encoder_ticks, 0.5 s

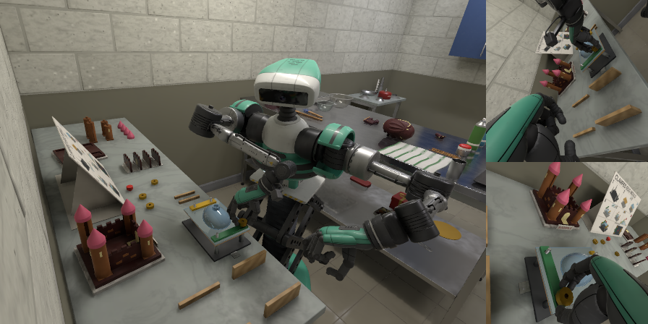R joints 117 -6 -101 93 91 -112 154, 402 77 93, 1 -1 -100, 50 -87 2, 28, tips 13 26 124, 24 66 126, 7 71 126, -10 43 56, -22 41 51. L joints 98 81 -74 89 132 -75 -87, 519 367 187, 39 -13 -91, -4 99 -16, 16, tips 17 -26 107, 17 -69 108, 6 -44 74, -10 -40 66, -21 -39 60. Torso joints 205. Base. Camera 987 482 658, -72 -53 -45, -61 79 7
3381,1979,904,3101,3081,777,3797,28,13,26,124,24,66,126,7,71,126,-10,43,56,-22,41,51,3159,2974,1208,3055,3548,1196,1058,16,17,-26,107,17,-69,108,6,-44,74,-10,-40,66,-21,-39,60,205,0,0,2048

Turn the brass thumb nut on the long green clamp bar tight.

3404,2193,899,3398,2819,1068,3275,36,14,21,124,24,72,125,7,73,125,-10,41,65,-21,39,58,3157,2974,1206,3055,3548,1198,1057,16,17,-25,107,17,-69,108,6,-44,74,-10,-40,66,-21,-39,59,206,0,0,2048
